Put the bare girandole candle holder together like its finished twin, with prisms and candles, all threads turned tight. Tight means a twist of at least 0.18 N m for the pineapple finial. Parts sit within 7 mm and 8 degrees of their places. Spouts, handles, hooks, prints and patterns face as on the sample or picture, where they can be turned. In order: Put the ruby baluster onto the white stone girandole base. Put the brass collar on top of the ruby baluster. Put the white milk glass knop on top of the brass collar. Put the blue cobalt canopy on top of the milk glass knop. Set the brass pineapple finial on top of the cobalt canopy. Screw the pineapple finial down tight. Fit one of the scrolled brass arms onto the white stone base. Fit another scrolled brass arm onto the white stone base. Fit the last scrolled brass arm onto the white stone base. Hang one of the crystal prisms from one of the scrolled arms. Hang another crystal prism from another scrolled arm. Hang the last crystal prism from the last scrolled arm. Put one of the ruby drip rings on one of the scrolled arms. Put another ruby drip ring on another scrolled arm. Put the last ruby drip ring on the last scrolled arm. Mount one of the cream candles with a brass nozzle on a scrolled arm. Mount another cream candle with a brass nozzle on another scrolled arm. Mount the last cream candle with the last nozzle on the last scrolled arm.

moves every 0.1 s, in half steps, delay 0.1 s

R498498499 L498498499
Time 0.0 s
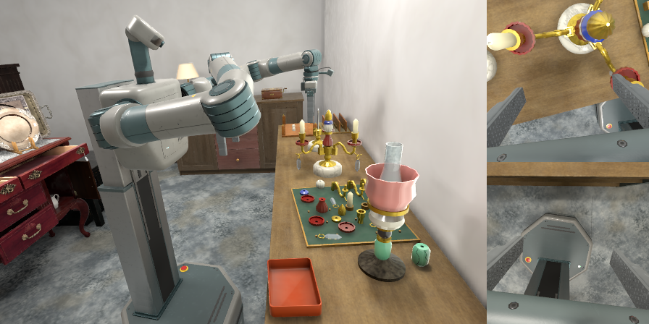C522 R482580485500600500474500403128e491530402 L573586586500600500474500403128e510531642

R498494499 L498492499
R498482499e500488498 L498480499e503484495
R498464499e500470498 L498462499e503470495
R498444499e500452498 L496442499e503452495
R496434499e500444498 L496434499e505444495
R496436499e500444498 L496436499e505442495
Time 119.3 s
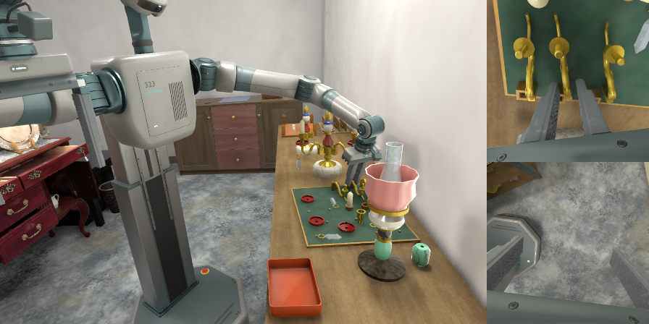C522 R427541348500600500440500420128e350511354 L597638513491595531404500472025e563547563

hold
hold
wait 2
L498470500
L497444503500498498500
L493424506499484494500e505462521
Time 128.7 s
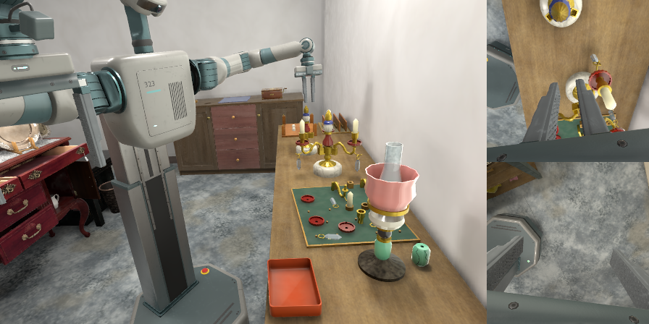C522 R427541349500600500440500420128e351511353 L578573616501598480600500503025e495519650

L513482344511498501500e587500460
L520478347513498501500e601504450
L525476350513498501500
L529476353515500501500
L534476354515500501500
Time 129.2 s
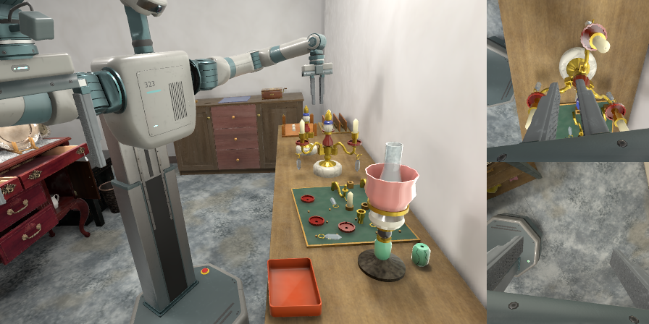C522 R427541349500600500440500420128e351511353 L582570586500599488600501504025e511519643

L536488355516498500500
L537506357516498500500
L537534365518498500500
L533566376518498500500
L530590389518498500500
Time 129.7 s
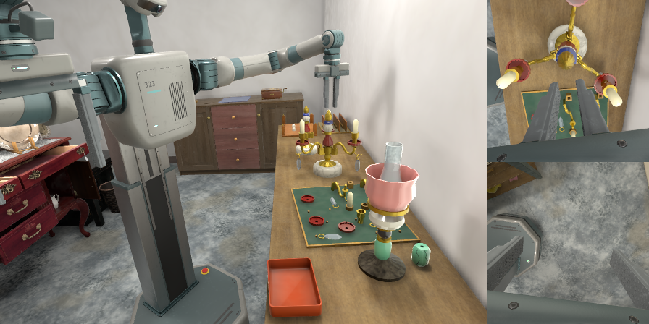C522 R427541349500600500440500420128e351511353 L589570559499600499600501505025e535521625

L529608400516498500500
L530612406516498500500e571534396
L533614407516498500500
L536612405518500500500
L540610404518500500500
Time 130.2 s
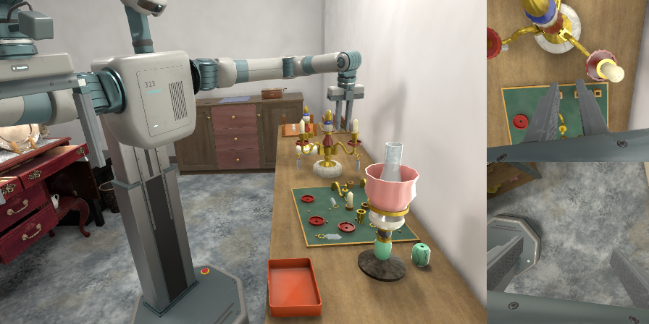C522 R427541349500600500440500420128e351511354 L596591539498599511600501506025e550527606

L544608403520500499500
L546604402520498499500
L548602404520498497500
L547598408518498498500e533544341
L544586419516498498500e521540353
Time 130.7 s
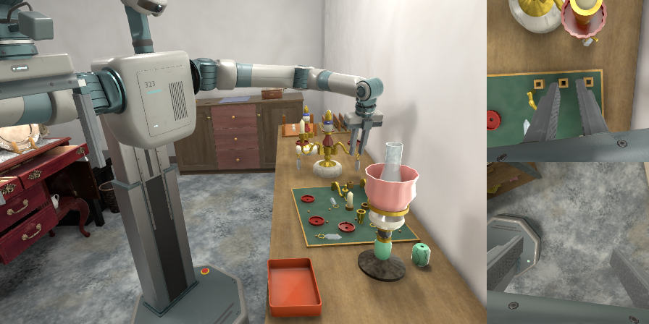C522 R427541348500600500440500420128e350511354 L605612521497597525600501508025e561537579

L536568436514500499500
L524544457510500498500
L513524478
hold
hold
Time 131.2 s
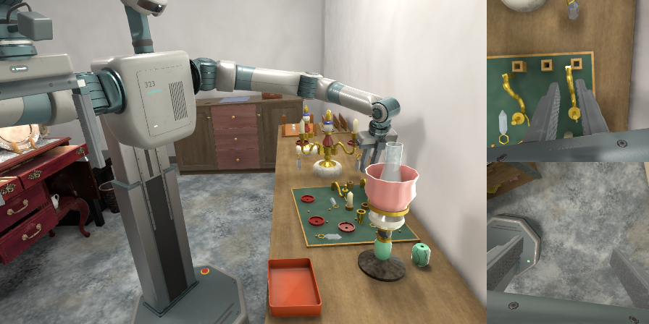C522 R427541348500600500440500420128e350511354 L611623510497595533600500508025e564543557

hold
hold
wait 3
L501498504
hold
hold
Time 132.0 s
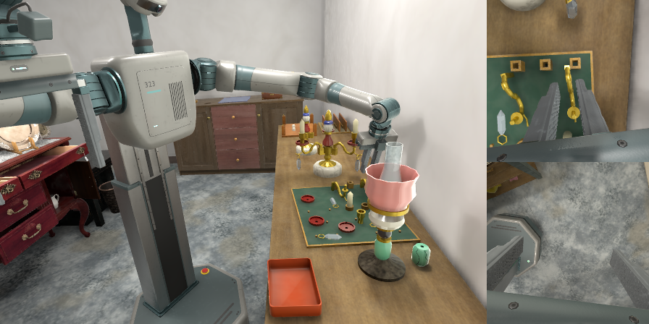C522 R427541348500600500440500420128e350511354 L611623510498595532600500508025e564543557

hold
hold
L498520509
L496542517
L496564526
L497572528
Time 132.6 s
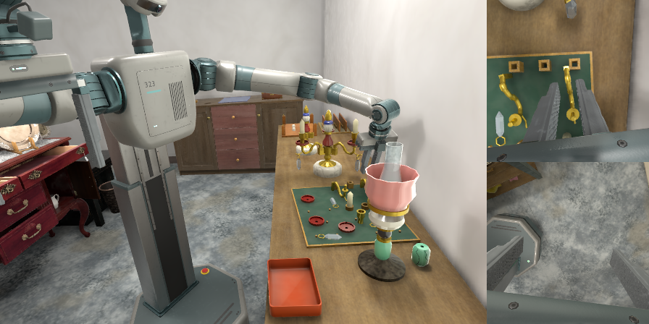C522 R427541348500600500440500420128e350511354 L611626511498595532600500508025e564544557

L498562525
L498548519
L499528513
L498514507
hold
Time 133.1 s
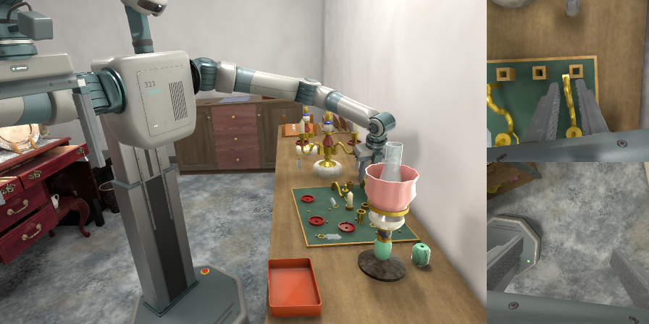C522 R427541349500600500440500420128e350511354 L611637515497595532600500508025e562550558

hold
L499498502500500500475
hold
hold
hold
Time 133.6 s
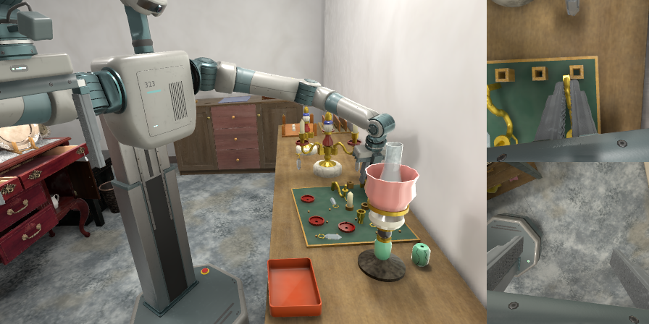C522 R427541348500600500440500420128e350511354 L611638515497595532600500508009e562550559

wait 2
L498472500
L497444503
L490410517e507454535
L481390538498502500500e505442563
L468380562497504503500
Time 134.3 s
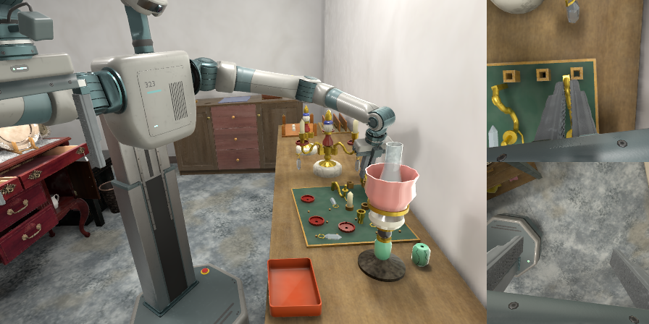C522 R427541348500600500440500420128e350511354 L610630516498595532600500508009e563548561

L455380577493506506500
L445384586491508506500
L438388592490510509500
L430394593486514510500
L425400595484516512500
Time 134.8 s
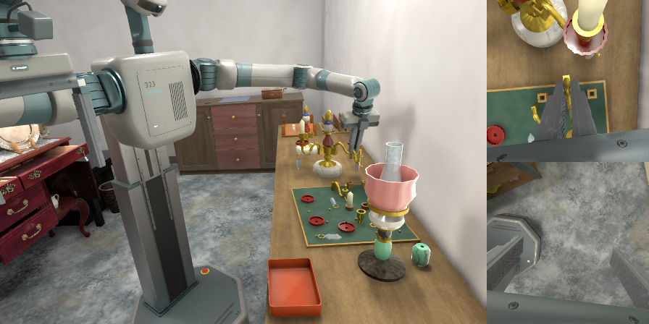C522 R427541349500600500440500420128e350511354 L602608530497596528600502503009e560536582

L419406596482518511500
L415412597482520511500
L411416600480522511500
L411418600480524511500
L411418600478526512500
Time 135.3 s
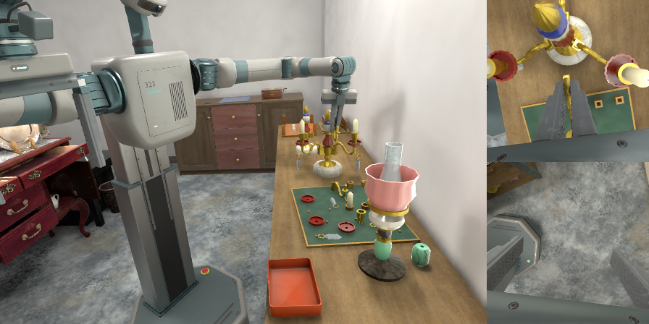C522 R427541349500600500440500420128e351511354 L586591548494598517599508489009e549528608

L411418600480528509500
L414418602480530509500
L415424606479532507500
L419436613481534505500e375474603
L423450622480538501500e363484598
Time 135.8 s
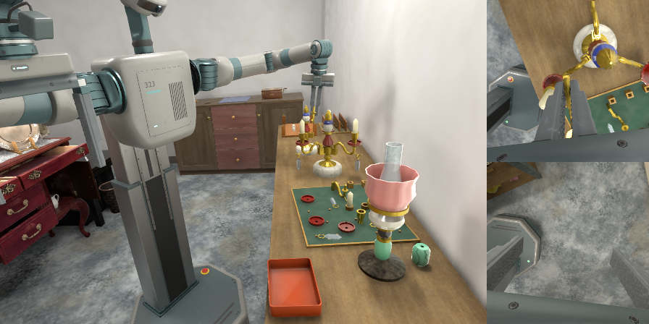C522 R427541349500600500440500420128e351511354 L570576568491599505595510469009e529521631

L431470630483540498500
L441486638486544493500
L456496645491544490500
L471500649498546484500e362502557
L488502653503546481500e377502543
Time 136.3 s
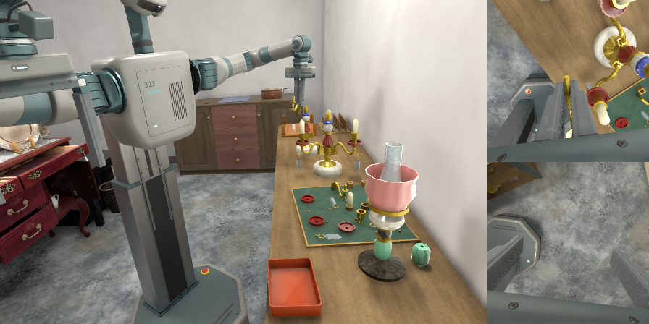C522 R427541349500600500440500420128e351511353 L559571593494600497583503444009e501518648

L505502653511546477500e393508533
L521504651517544475500e409508525
L534506646522542474500e430504515
L542522636525536475500e441506512
Re502500500 L542548619525532475500e449510509
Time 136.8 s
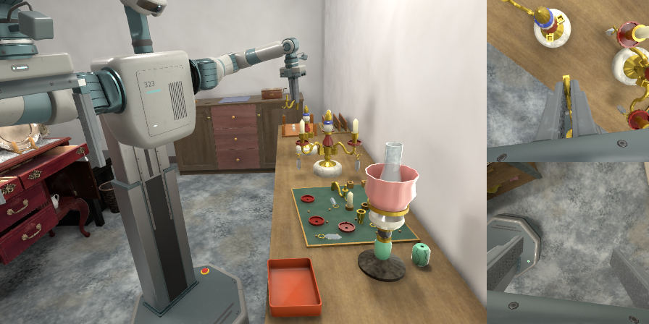C522 R427541349500600500440500420128e351511353 L561572622509599504563497422009e480520655

L531582585520524481500e459518508
Re496496501 L519614553e472520505
Re496498501 L513632526e492524502
L512634514503502497500e506524499
L510614508
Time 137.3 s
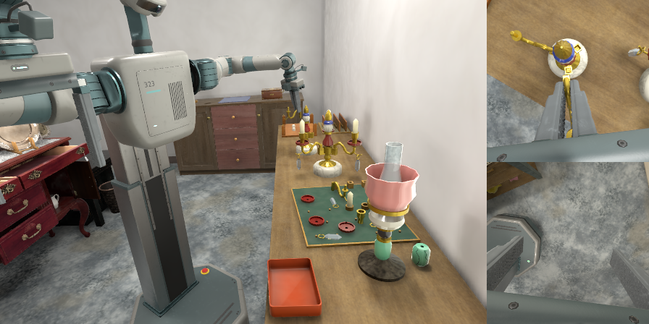C522 R427541349500600500440500420128e351511353 L566590636520597512552500415009e473523656

L510586506
L505552505
hold
hold
hold
